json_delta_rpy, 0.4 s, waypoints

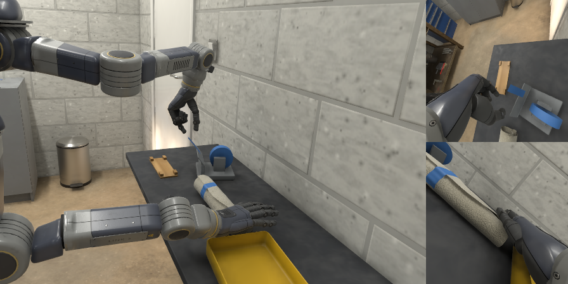R 591 -119 -8, 45 13 -88, 85 24 47, 29, tips 56 104 74, 27 143 97, 4 153 102, -18 145 97, -39 118 91. L 563 258 168, 24 -24 -94, 67 -66 34, 18, tips 15 -24 124, 15 -70 125, 6 -43 75, -10 -40 66, -22 -39 60. Base. Camera 257 -754 483, 34 88 -32, 94 -34 5

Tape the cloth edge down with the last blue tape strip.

{"right": {"position": {"x": 0.4, "y": -0.5, "z": -2.4}, "rotation": {"roll": -0.2, "pitch": 0.2, "yaw": -0.2}, "grip": 0.31, "thumb": {"thumb_x": -1.0, "thumb_y": -0.2, "thumb_z": 1.0}, "index": {"index_x": -0.1, "index_y": 0.0, "index_z": -0.1}, "middle": {"middle_x": -0.1, "middle_y": 0.1, "middle_z": 0.0}, "little": {"little_x": -1.1, "little_y": 4.6, "little_z": -5.7}}, "left": {"position": {"x": -3.6, "y": 39.2, "z": -1.1}, "rotation": {"roll": 0.0, "pitch": 0.2, "yaw": 27.6}, "grip": 0.19, "thumb": {"thumb_x": 0.1, "thumb_y": 0.3, "thumb_z": -0.1}, "index": {"index_x": -0.2, "index_y": 0.3, "index_z": -0.4}, "middle": {"middle_x": 0.4, "middle_y": -0.9, "middle_z": -0.6}, "ring": {"ring_x": -0.1, "ring_y": 0.0, "ring_z": 0.2}, "little": {"little_x": 0.2, "little_y": 0.1, "little_z": 0.0}}}
